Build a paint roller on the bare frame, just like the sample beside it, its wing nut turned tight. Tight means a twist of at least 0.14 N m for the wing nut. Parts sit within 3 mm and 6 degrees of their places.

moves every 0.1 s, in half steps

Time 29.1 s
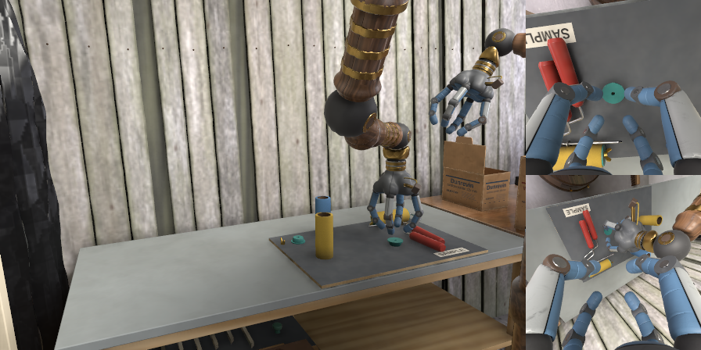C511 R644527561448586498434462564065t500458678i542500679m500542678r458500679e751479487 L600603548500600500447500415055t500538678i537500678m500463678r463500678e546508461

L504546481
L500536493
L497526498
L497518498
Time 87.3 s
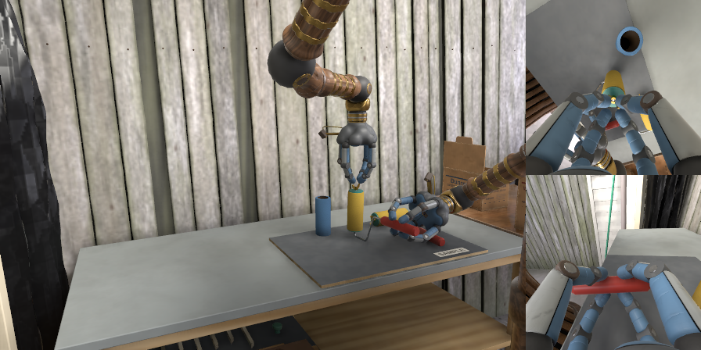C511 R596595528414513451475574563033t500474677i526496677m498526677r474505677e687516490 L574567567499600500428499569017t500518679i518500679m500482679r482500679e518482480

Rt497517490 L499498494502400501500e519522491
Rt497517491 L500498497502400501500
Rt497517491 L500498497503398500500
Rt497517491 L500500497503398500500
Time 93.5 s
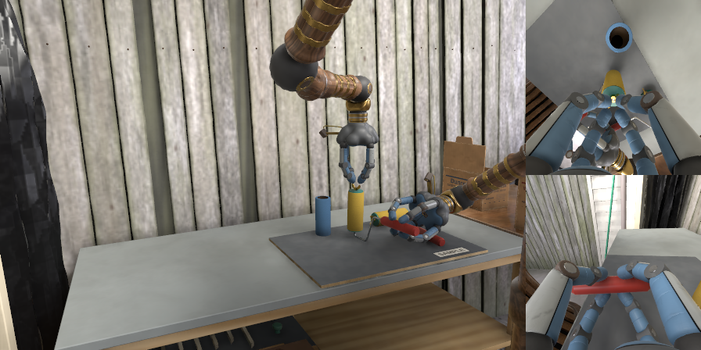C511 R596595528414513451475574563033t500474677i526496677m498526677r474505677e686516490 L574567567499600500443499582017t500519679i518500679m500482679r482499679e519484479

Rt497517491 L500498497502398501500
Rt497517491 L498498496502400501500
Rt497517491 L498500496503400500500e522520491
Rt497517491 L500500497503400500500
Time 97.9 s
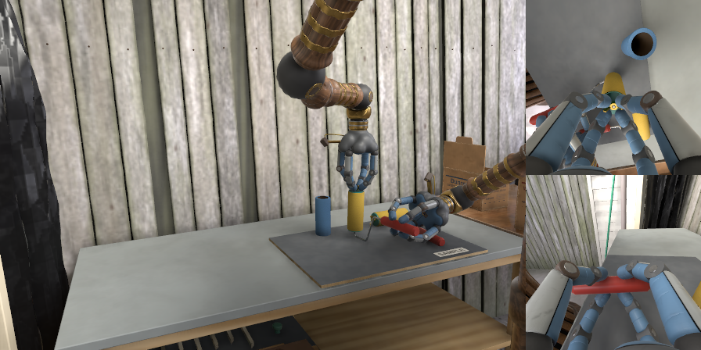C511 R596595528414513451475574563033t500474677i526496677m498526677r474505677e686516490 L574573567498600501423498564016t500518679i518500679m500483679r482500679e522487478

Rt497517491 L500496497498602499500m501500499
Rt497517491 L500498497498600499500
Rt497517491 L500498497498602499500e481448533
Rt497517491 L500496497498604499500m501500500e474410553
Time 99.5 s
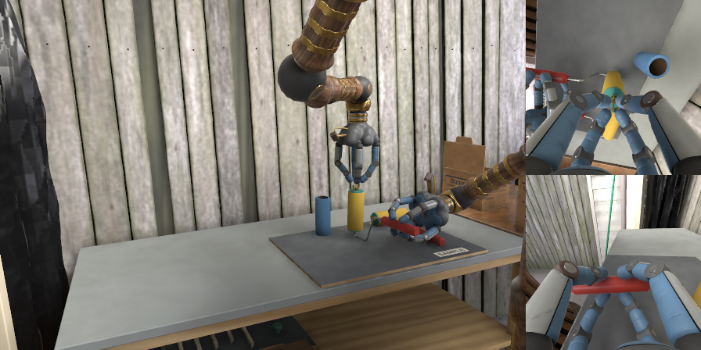C511 R596595528414513451475574563033t500474677i526496677m498526677r474505677e686516490 L574567567498600501400498503017t500519679i518500679m500482679r482500679e523490476

Rt497517491 L500498497500400500500
Rt497517491 L500500497500400500500
Rt497517491 L500500497503398500500e523516492
Rt497517491 L500498497504398501500
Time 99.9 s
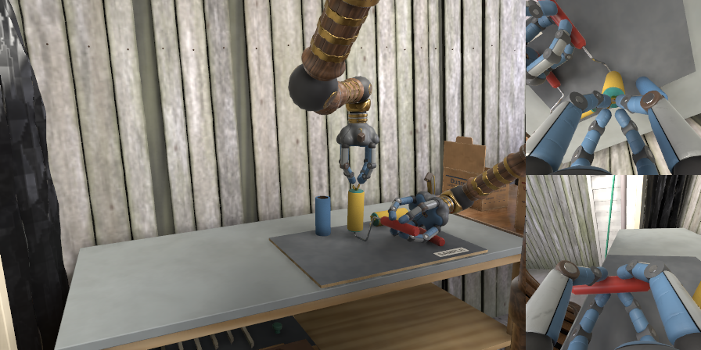C511 R596595528414513451475574563033t500474677i526496677m498526677r474505677e686516490 L574567567499600500427499432017t500519679i518500679m500482679r482500679e528495473

Rt497517491 L498498496502400501500
Rt497517491 L498498496502400501500
Rt497517491 L500500497503400500500
Rt497517491 L500498497503400500500e522512497
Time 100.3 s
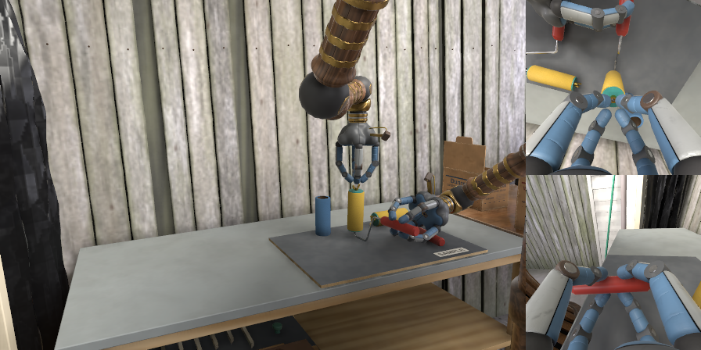C511 R596595528414513451475574563033t500474677i526496677m498526677r474505677e686516490 L574567567499600500496500400017t500519679i518500679m500482679r482500679e535499470

Rt497517491 L500498497502400501500
Rt497517491 L500498497503400500500
Rt497517491 L501500496503398500500
Rt497517491 L498506496502398501500
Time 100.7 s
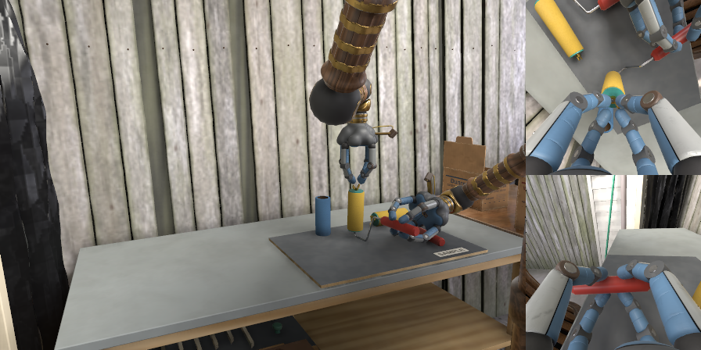C511 R596595528414513451475574563033t500474677i526496677m498526677r474505677e687516490 L574567567499600500567501426017t500519679i518500679m500482679r482500679e540502468

Rt497517491 L500526497502400501500e524506498
Rt497517491 L498536499503426500500
Rt497517490 L497522498502502501500
Rt497517490 L498506496500572500500i500501500
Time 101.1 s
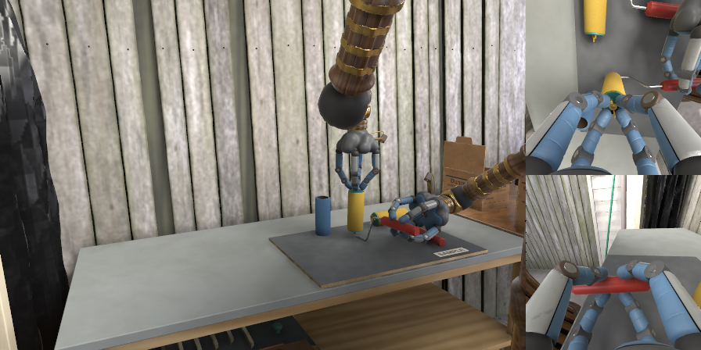C511 R596595528414513451475574563033t500474677i526496677m498526677r474505677e687516490 L574573567498600500594501467017t500519679i519499679m500482679r482500679e543504467

Rt497517491 L500498497500598500500
Rt497517491 L498498496500600500500
Rt497517491 L500498497498600499500i499502500e473480517
Rt497517491 L498498499497602500500r500499500
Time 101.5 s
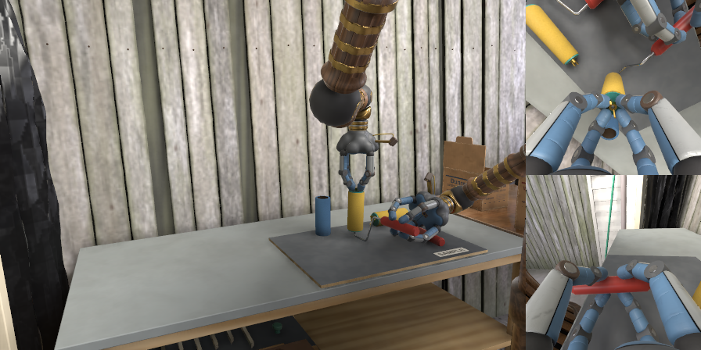C511 R596595528414513451475574563033t500474677i526496677m498526677r474505677e687516490 L574573567498600501540501408017t500519679i519499679m500482679r482500679e538502468

Rt497517491 L497498498497600500500
Rt497517491 L500498497498600499500i499502500
Rt497517490 L500498497498600499500r500499500
Rt497517490 L500498497497600500500e476474519
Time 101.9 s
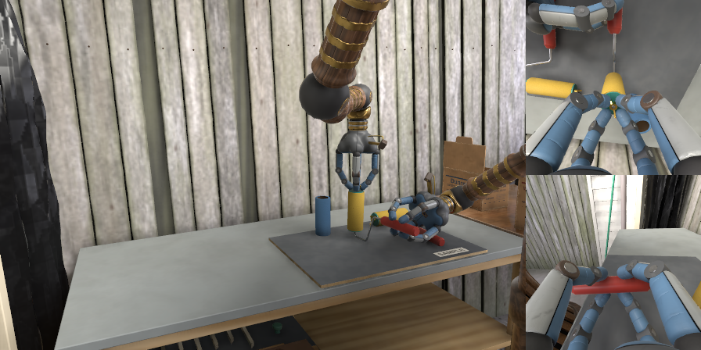C511 R596595528414513451475574563033t500474677i526496677m498526677r474505677e687516490 L574573567498600501464500407017t500519679i518500679m500482679r481500679e533499470

Rt497517491 L498498496497600500500i500502499
Rt497517491 L497498498498600499500
Rt497517491 L498498496498600499500
Rt497517491 L500496497499600502500
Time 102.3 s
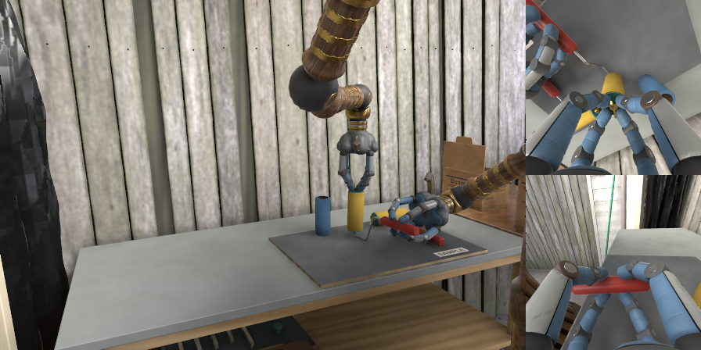C511 R596595528414513451475574563033t500474677i526496677m498526677r474505677e687516490 L574573567498600500409499458017t500519679i518500678m500482679r481500679e528494473

Rt497517490 L500498497498600499500e480470520
Rt497517491 L500498497498600499500r501498499
Rt497517491 L498498496497600500500i499502500
Rt497517491 L498498496497600500500
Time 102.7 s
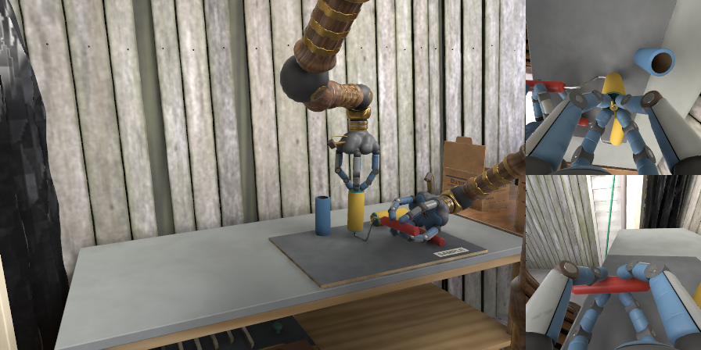C511 R596595528414513451475574563033t500474677i526496677m498526677r474505677e686516490 L574573567498600500403498524017t500519679i519500678m500482679r481500679e523489477

Rt497517491 L498496499498600499500
Rt497517490 L500496497498594499500i499501500r502498499e485472517
Rt497517491 L498496496500580500500i499501500
Rt497517490 L500498497500568500500
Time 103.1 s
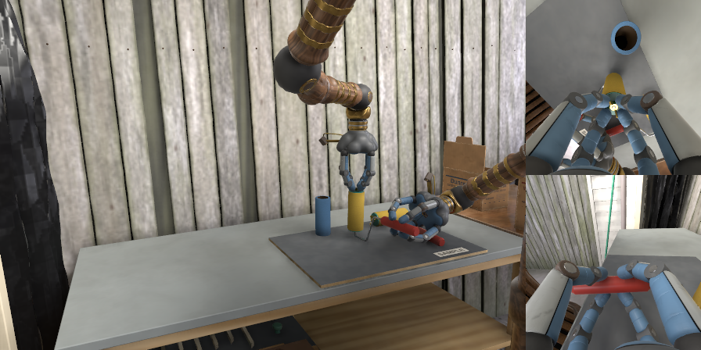C511 R596595528414513451476574563033t500474677i526496677m498526677r474505677e687516490 L574573567498600501449498586017t500519679i519498679m500482679r480503679e520484479

Rt497517490 L500498497498564499500
Rt497517490 L500498497498552499500i497506499r504493499
Rt497517491 L498498496500528500500
Rt497517491 Lr505491498
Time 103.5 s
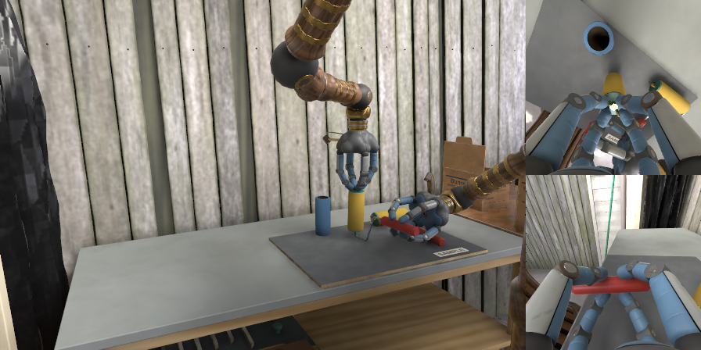C511 R596595528413513451476574563033t500474677i526496677m498526677r474505677e687516490 L574573567498600500483499599017t500519679i520495680m500482679r479506680e519481481

Rt497517491 Li496509498r506491497
Rt497517490 Li496510498r506490497
Rt497517490 L500500497500510500500r506489497
Rt497518490 L500498497500528500500i495511497r506488497
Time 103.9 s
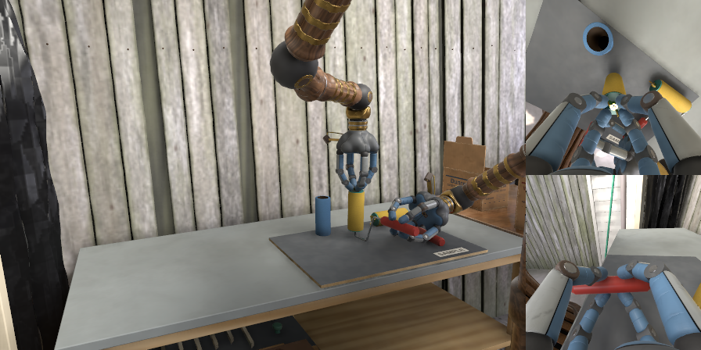C511 R596595528414513451476574563033t500474677i526496677m498526677r474505677e687516490 L574573567498600501486499599017t500519679i520496680m500482679r480505679e519481481

Rt497517490 L500498497498532499500i495512497r507487497
Rt497517490 L498498496498518499500i494513497
Rt497517490 L498498496500506500500
Rt497517490 Li493514496r508485496
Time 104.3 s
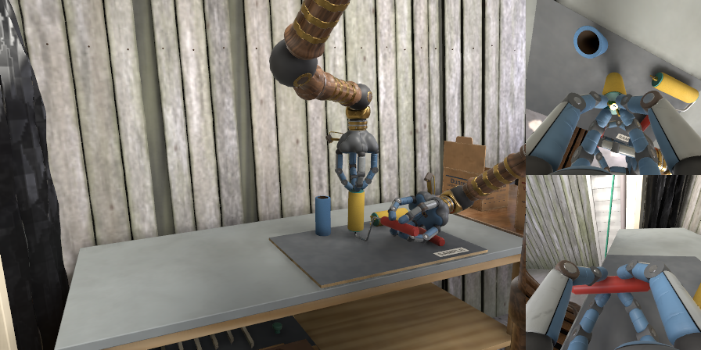C511 R596595528413513452476574563033t500474677i526496677m498526677r474505677e687516490 L574573567498600500499500600017t500519679i521496680m500482679r480507680e518480481

Rt497517490 Li493515496r508484496
Rt497517490 L500498497500484500500t500505500i498516496m500495500r503484496
Rt497517490 L500498497501448498500t500506500i500517496m500493500r501483496e508506499
Rt497517490 L498498496503440500500i501517496m500494500r500482496
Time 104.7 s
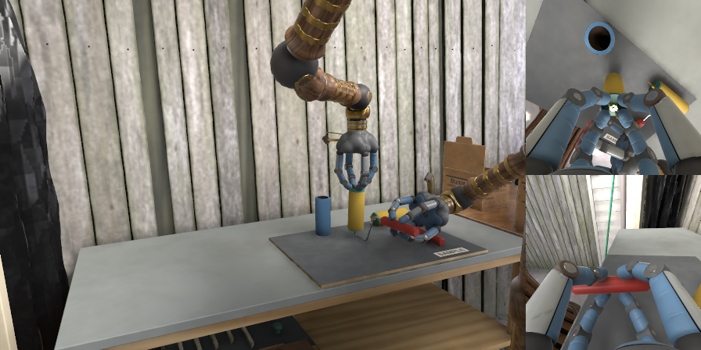C511 R596596528414513451476574563033t500474677i526496677m498526677r474505677e687516490 L574573567499600501474499597027t500523679i522508678m500477678r480499678e519481481

Rt497518490 L499498494502468501500i500510496r500483496
Rt497518490i477519486 L502492494500492500500i501505499r498489498
Rt497517491 L500474497i501500500r499493498
Rt497517491 L496456509t500506500i506498501m500494500r492503501
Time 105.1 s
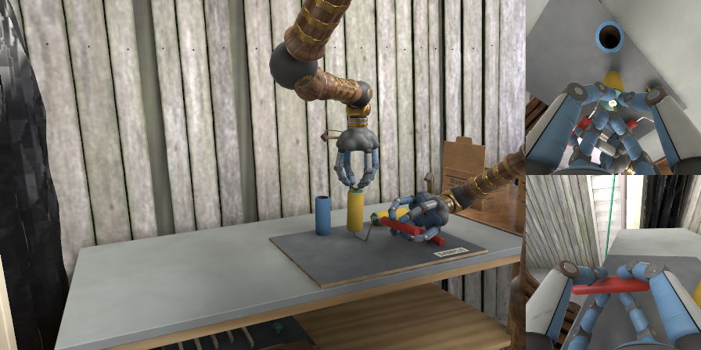C511 R596595528414513451475574563033t500474677i526496677m498526677r475505677e686516490 L574570567498600501466499594030t500525679i523515676m500475679r478484675e518482480

Rt497517491 L485442534t500511500i513491502m500489500r486512503
R500494497501500498500t497517490 L476440557t500514500i516489503m500486500r484514504
R500486497502500497500t497517490 L469448576i512489502r488510503
R499484494509498492500t497517490 L467456585i506493501
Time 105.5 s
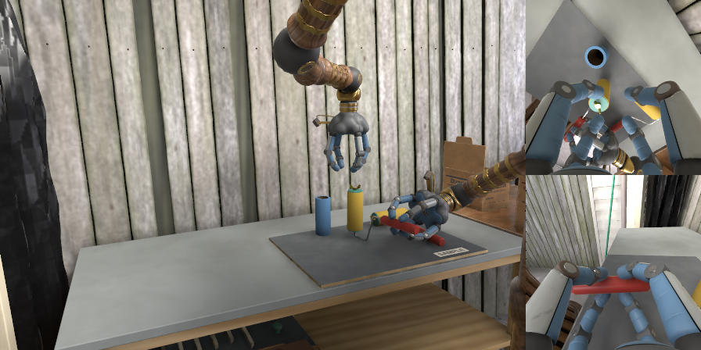C511 R596594528414515451477574564033t500474677i526497677m498526677r474505677e688516489 L568558582499600500466500594058t500539679i539502679m500462678r462499679e521473488

R498492493515496483500t497517491 L465458584
R497500490521494478500t497517491 L471464570r499501500
R497504490523494475500t497517491 L479474549
R496504492523494475500t497517491 L485484527
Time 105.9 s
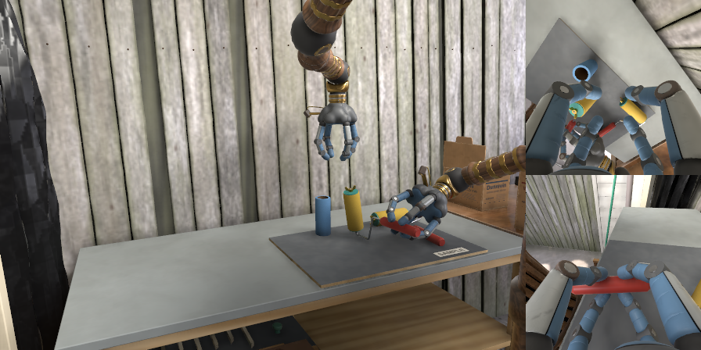C511 R596596527421537452486566574033t500474677i526497677m498526677r474505677e695518481 L563552596499600500466500594060t500540679i540500679m500461679r460500679e532462497

R496504492523494475500t497517491e531494495 L491492508
R494504491523494475500t497517491 L497496498
R496506492523494475500t497517491
R496506492525494473500t497517491
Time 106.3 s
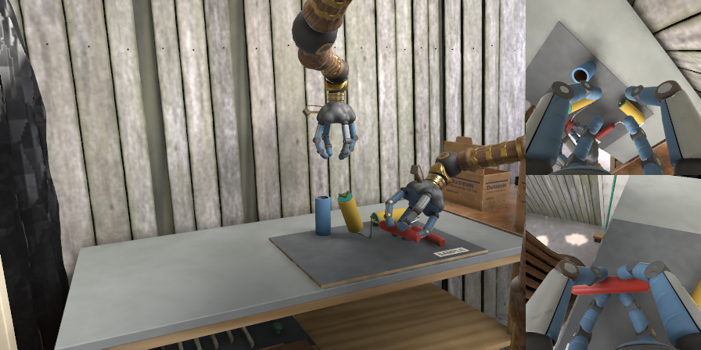C511 R595598526431557456493556583033t500474677i526497677m498526677r474505677e702517479 L562551597499600500466499594060t500540679i540500679m500461679r460500679e533461498

R496506492525494473500t497517491
R496506492523494475500t497517491
R496506492523494475500t497517490
R495506494525494476500t497517490
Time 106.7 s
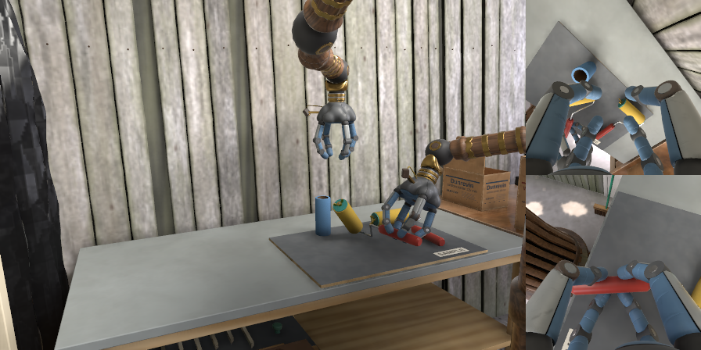C511 R595601525449579467500539592033t500474677i526497677m498526677r475505677e706515482 L562551597498600500466499594060t500540679i540500679m500461679r460500679e533461498

R495506494523494475500t497517491e503488527
R494508491523494475500t497517491e496490529
R496508492523494475500t497517491
R496508492523494475500t497517491
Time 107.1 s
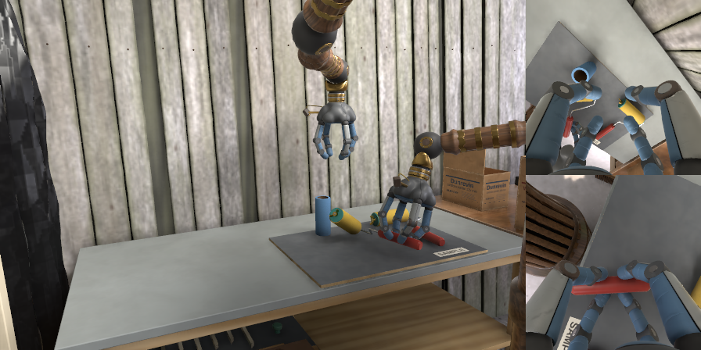C511 R595604524467592480501522598033t500474677i526497677m498526677r475505677e706512487 L562551597498600500466499594060t500540679i540500679m500461679r460500679e533461498

R494508491523494475500t497517491
R494508491523494475500t497517491
R494508491525494473500t497517491
R496510492525494473500t497517491
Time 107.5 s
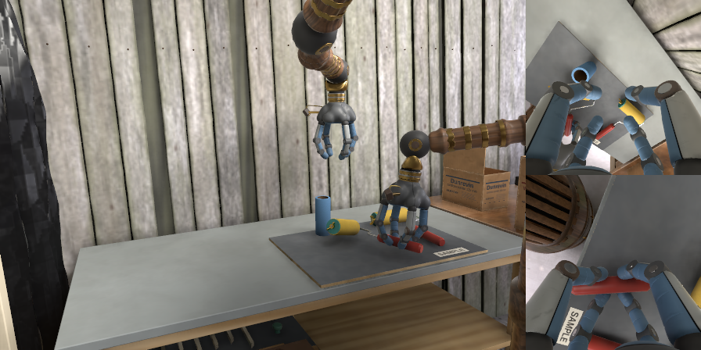C511 R595606523484599493500507600033t500474677i526497677m498526677r475505677e700513491 L562551597498600501466499594060t500540679i540500679m500461679r460500679e533461498

R495510494523494475500t497517491
R495510494521494478500t497517491
R496514492517496483500t497517491
R498518493513498490500t498510495i487510493m508486492r515494492
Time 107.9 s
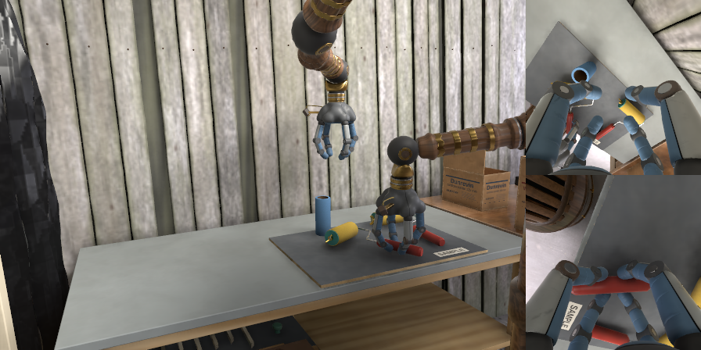C511 R594610523502600509495491599033t500474677i526497677m498526677r475505677e692514493 L562551597498600501466499594060t500540679i540500679m500461679r460500679e533461498

R498520496506498495500t500501500i499501500m501499500r501499500
R500516497t500499500i501500500m500501500r499499500
Rt500498500i501501500m500501500r498498500
Rt500498500i502502500m501502500r498498500
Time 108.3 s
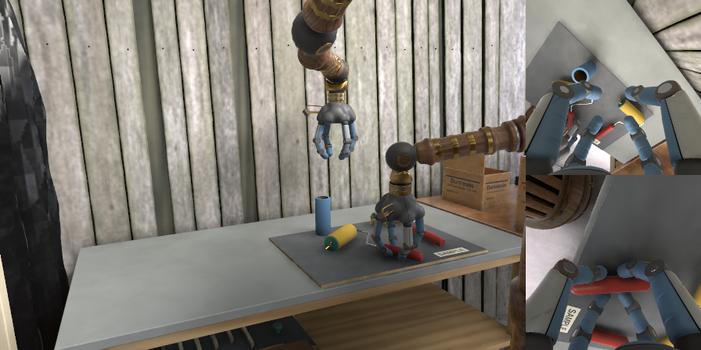C511 R594613523503599511494489599037t500471677i528495677m497528677r473507677e690514492 L562551597498600501466499594060t500540679i540500679m500461679r460500679e533461498

Rt500498500i502502500m501503500r498498500
Rt500491500i510503500m502510500r489496500
Rt500486501i516504501m502514501r483495501
Rt500489501i516504501r484494501
